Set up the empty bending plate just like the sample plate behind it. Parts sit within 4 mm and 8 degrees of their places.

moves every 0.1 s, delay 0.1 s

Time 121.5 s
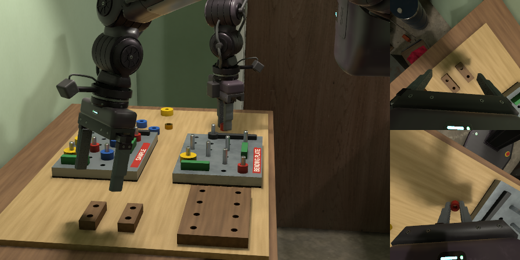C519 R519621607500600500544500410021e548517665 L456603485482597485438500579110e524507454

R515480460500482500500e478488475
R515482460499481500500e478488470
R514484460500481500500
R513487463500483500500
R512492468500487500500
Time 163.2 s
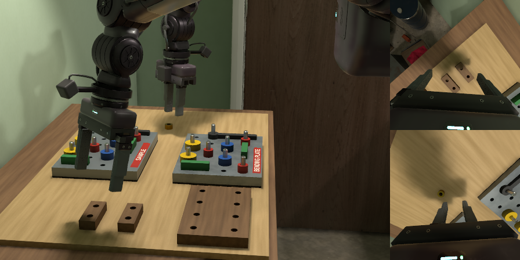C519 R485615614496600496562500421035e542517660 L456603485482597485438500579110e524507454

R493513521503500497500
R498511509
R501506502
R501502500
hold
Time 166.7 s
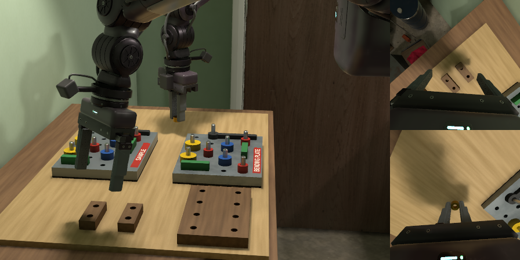C519 R489618613499600500562500421020e540519658 L456603485482597485438500579110e524507454

R529483465
R529485465
R529487466e491486486
R527489470e490485483
R523493475e491492485
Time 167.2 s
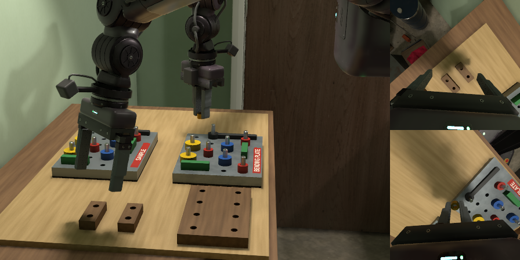C519 R505610594499600500562501421020e538514655 L456604485482597485438500579110e524507454

R516499483e493501490
R508505492
R503506498
hold
hold
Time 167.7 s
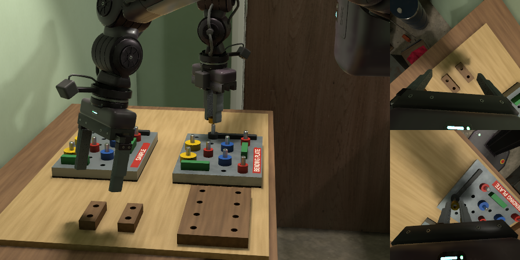C519 R510611587500600500562500421020e535513650 L456604484482597485438500579110e524507454

hold
hold
R501501500
R501504501
R502508501
R501512501
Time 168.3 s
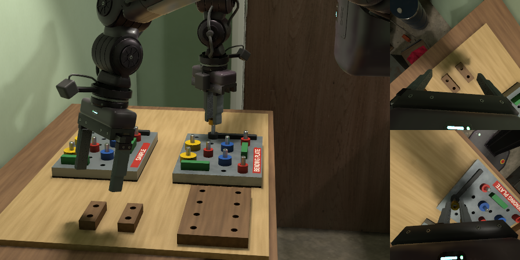C519 R510612587500600500562500421020e535513650 L456604484482597485438500579110e524507454

R501513501
R502512501
R501507500
hold
hold
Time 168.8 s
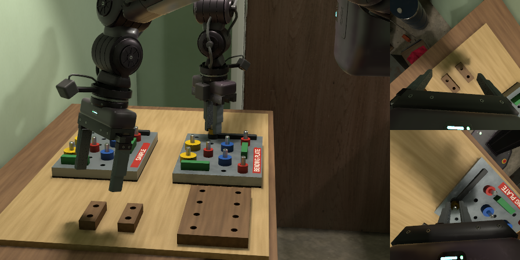C519 R510618587500600500562500421020e534517650 L456603484482597485438500579110e524507454

hold
hold
hold
R501501501
hold
hold
R501499501
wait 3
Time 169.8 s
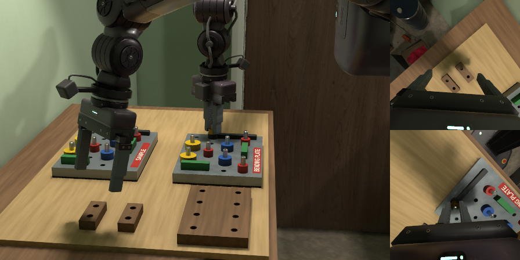C519 R510618587500600500562500421020e534517650 L456604484482597485438500579110e524507454

R501500500500500500511
hold
hold
hold
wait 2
R502497501
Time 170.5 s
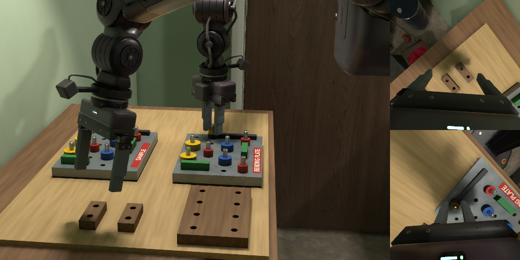C519 R510618587500600500562500421031e534517650 L456604484482597485438500579110e524507454

R502491501
R500483502
R499475504
R497471512500500500540e509480508
R492471524500500500540e515473513
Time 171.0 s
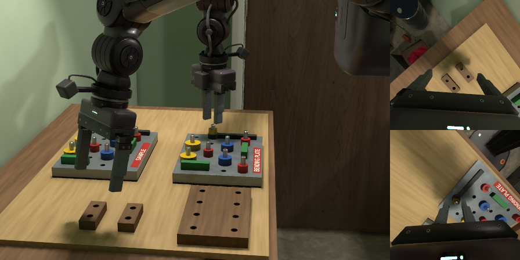C519 R509609588500600500562500422031e536514651 L456604484482597485438500579110e524507454

R487472535500500500540e519477516
R485474540500500500540e521485519
R485477542500500500540e520490517
R485479542500500500540
R485481539500500500540e515489509
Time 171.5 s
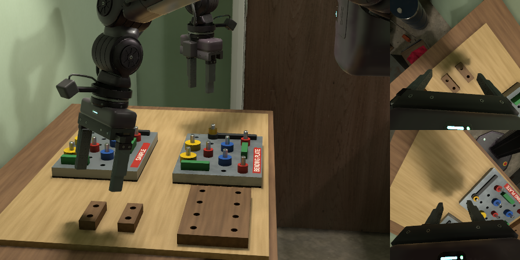C519 R502595608500600500562500422065e547503661 L456604485482597485438500579110e524507454

R488486532501500500539e510487503
R491493523e505493501
R496502513
R499506505
hold
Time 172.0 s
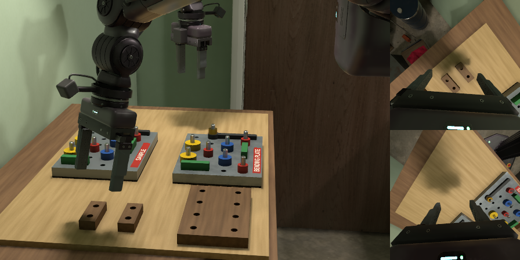C519 R497592621500600500562500422071e553499665 L456603485482597485438500579110e524507454

hold
hold
hold
hold
hold
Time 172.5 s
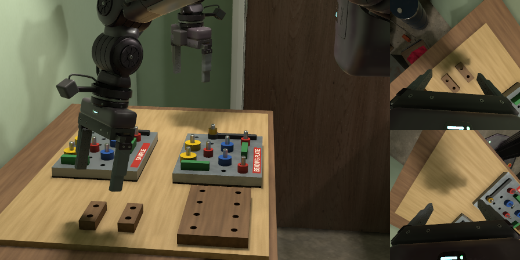C519 R497592621500600500562500422110e553500665 L456603485482597485438500579110e524507454

hold
hold
R502500500
hold
hold
